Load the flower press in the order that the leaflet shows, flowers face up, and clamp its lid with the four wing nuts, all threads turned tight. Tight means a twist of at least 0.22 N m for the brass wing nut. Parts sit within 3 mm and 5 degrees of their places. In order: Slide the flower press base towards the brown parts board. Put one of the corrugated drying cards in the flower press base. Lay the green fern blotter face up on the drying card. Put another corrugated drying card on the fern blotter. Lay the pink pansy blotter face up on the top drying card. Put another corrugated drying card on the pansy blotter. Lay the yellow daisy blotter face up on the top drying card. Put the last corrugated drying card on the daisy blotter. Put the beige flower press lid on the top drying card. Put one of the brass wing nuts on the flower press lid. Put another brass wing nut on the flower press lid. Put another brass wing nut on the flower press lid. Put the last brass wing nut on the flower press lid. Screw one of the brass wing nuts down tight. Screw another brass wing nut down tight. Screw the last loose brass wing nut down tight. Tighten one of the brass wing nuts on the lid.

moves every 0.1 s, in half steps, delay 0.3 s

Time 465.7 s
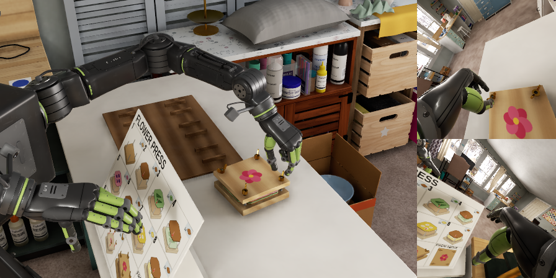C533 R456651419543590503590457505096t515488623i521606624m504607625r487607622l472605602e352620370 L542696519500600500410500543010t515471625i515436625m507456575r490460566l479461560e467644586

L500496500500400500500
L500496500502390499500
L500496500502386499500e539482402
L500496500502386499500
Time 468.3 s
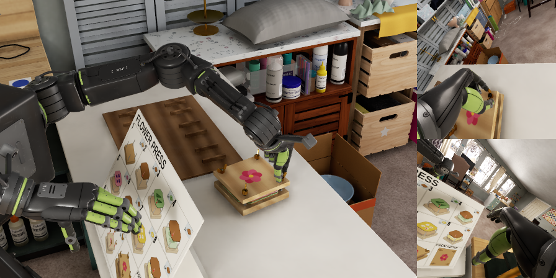C533 R456651419543590503590457505096t515488623i521606624m504607625r487607622l472605602e352620370 L543700519500600500438500421011t515471625i515434625m507456575r490460566l479461560e477638561

L496500499498606501500
L497498499498594501500i501503499
L497498499499586498500
L497498499499580498500i501503499
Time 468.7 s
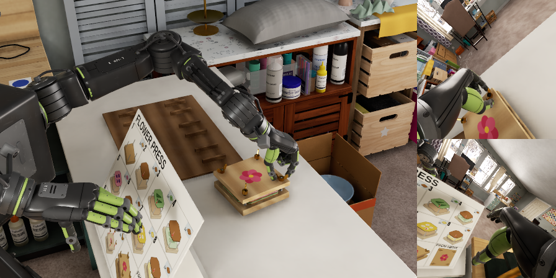C533 R456651419543590503590457505096t515488623i521606624m504607625r487607622l472605602e352620370 L542700519499600501400499492011t515471625i515434626m507456575r490460566l479461560e470640580

L499498503500576500500
L497498503500576500500i500503500
L497498503500578500500
L499498503502580499500e519536475
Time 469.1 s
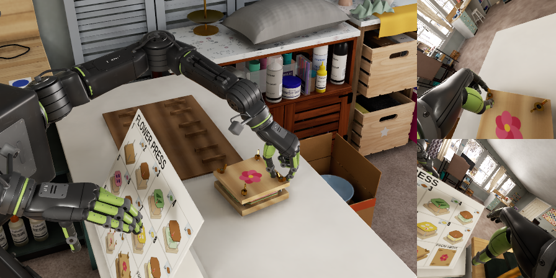C533 R456651419543590503590457505096t515488623i521606624m504607625r487607622l472605602e352620370 L542700519499600500415499552010t515471625i515435625m507456575r490460566l479461560e467644585

L498498501500584500500
L498498501500584500500
L498498501502584499500t498500500
L496494501502558499500
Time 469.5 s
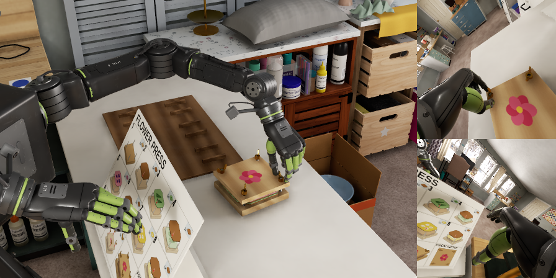C533 R456651419543590503590457505096t515488623i521606624m504607625r487607622l472605602e352620370 L542700519500600501458499591011t516471625i515435626m507456575r490460566l479461560e471651580

L496490501500496500500i501503499
L496484501500442500500t498499499e471482563
L494480502499420498500e462474576
L496480499499416498500t500499500i500501499e462476563
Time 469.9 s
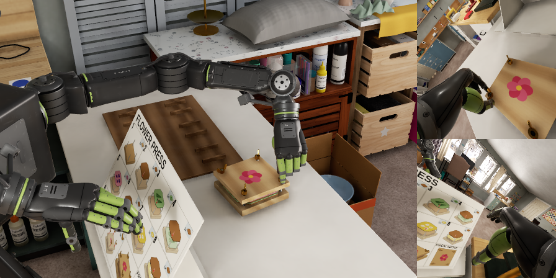C533 R456651419543590503590457505096t515488623i521606624m504607625r487607622l472605602e352620370 L543700519500600500503500600011t515472625i515435626m507456575r490460566l479461560e476653571

L497482497497416499500t501500500i499500500e469476546
L498486494497418499500i499498500
L497494497500420500500
L497494497499420498500
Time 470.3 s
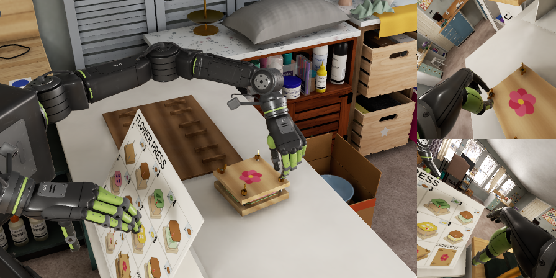C533 R456651419543590503590457505096t515488623i521606624m504607625r487607622l472605602e352620371 L542696520500600501448499585009t514471624i516438625m507456575r490460566l479461560e468647584

L497496497499418498500e508476485
L499496496499416498500
L499496498500408500500
L500498500500396500500e533476434
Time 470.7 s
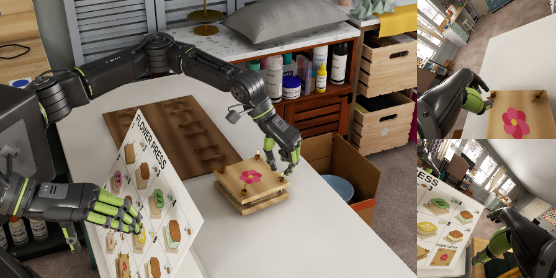C533 R456651419543590503590457505096t515488623i521606624m504607625r487607622l472605602e352620371 L542696519500600500409500541010t515471624i515436625m507456575r490460566l479461560e467643585

L502496499500390500500
L499494498502386499500
L497496499502386499500e535492391
L498496501502386499500
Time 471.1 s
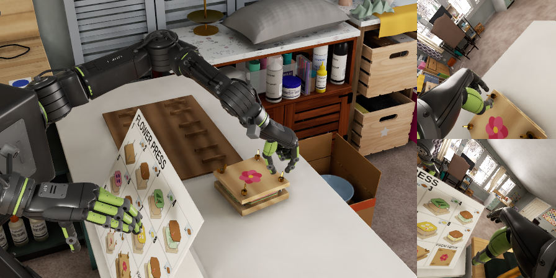C533 R456651419543590503590457505096t515488623i521606624m504607625r487607622l472605602e352620370 L542696519500600500404500471010t515471624i515436625m507456575r490460566l479461560e473638573

L500494500500394500500
L497498499500406500500
L498498501500416500500
L496498501500444500500
